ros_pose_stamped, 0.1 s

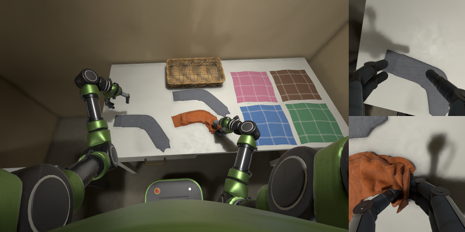R 437 -278 818, 18 15 -97, -75 -62 -24, 3, tips 0 -16 145, 12 5 147, -12 3 147. L 583 280 927, 0 0 -100, 25 -97 0, 65, tips 0 42 146, 12 -40 147, -12 -40 147. Base. Head -3 62. Camera 97 -3 1663, 47 -2 -88, -5 -100 0
right_pose: {position: {x: 0.4375, y: -0.2778, z: 0.8179}, orientation: {x: -0.898, y: 0.423, z: -0.050, w: 0.108}}
right_gripper: {position: 0.0026}
right_thumb: {thumb_x: 0.0000, thumb_y: -0.0159, thumb_z: 0.1455}
right_index: {index_x: 0.0115, index_y: 0.0045, index_z: 0.1469}
right_middle: {middle_x: -0.0115, middle_y: 0.0030, middle_z: 0.1473}
left_pose: {position: {x: 0.5834, y: 0.2802, z: 0.9268}, orientation: {x: 0.992, y: 0.126, z: 0.001, w: 0.002}}
left_gripper: {position: 0.0650}
left_thumb: {thumb_x: 0.0000, thumb_y: 0.0417, thumb_z: 0.1457}
left_index: {index_x: 0.0115, index_y: -0.0403, index_z: 0.1470}
left_middle: {middle_x: -0.0115, middle_y: -0.0404, middle_z: 0.1467}
base: {forward: 0.0000, left: 0.0000, turn_left: 0.000}
head: {pan: -0.052, tilt: 1.082}

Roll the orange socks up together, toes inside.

right_pose: {position: {x: 0.4382, y: -0.2779, z: 0.8193}, orientation: {x: -0.901, y: 0.419, z: -0.048, w: 0.098}}
right_gripper: {position: 0.0000}
right_thumb: {thumb_x: 0.0000, thumb_y: -0.0058, thumb_z: 0.1419}
right_index: {index_x: 0.0115, index_y: -0.0027, index_z: 0.1437}
right_middle: {middle_x: -0.0115, middle_y: -0.0055, middle_z: 0.1436}
left_pose: {position: {x: 0.5834, y: 0.2803, z: 0.9267}, orientation: {x: 0.992, y: 0.126, z: 0.001, w: 0.002}}
left_gripper: {position: 0.0652}
left_thumb: {thumb_x: 0.0000, thumb_y: 0.0420, thumb_z: 0.1457}
left_index: {index_x: 0.0115, index_y: -0.0407, index_z: 0.1470}
left_middle: {middle_x: -0.0115, middle_y: -0.0405, middle_z: 0.1467}
